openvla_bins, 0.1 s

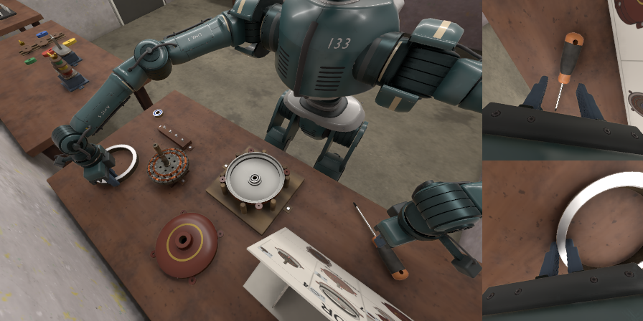R -421 66 736, 9 57 81, -36 -75 56, 14. L 348 179 509, 19 52 83, -95 32 2, 50. Base. Camera 623, -8 -57 -82

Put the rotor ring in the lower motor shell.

127 123 123 117 132 128 1 128 128 128 128 128 128 116 128 128 128
